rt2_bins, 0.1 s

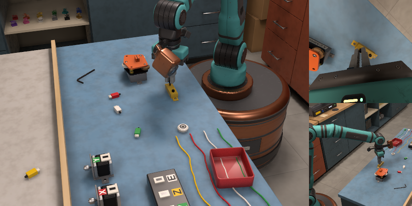R 707 114 42, 0 0 -100, -18 98 0, 8. Camera 1588 763 698, -64 -52 -57, -62 78 -2

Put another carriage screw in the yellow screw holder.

0 128 128 126 128 128 128 255
